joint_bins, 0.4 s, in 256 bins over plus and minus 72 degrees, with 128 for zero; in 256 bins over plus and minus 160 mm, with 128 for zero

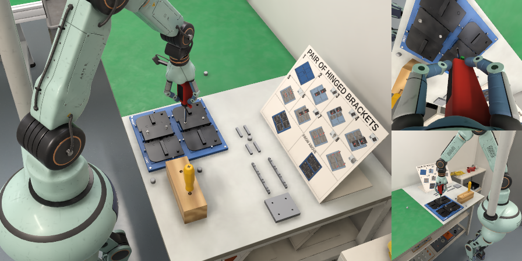R joints -29 24 114 -5 35 26, 391 219 965, 3 1 -100, 99 14 3, 34, tips 0 -18 144, 24 12 145, -28 12 146. Torso joints 310. Base. Camera 72 -754 1927, 24 63 -74, 93 -36 -1

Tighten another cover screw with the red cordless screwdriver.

128 128 129 128 127 121 35 128 128 128 128 128 128 128 128 128 128 128 128 128
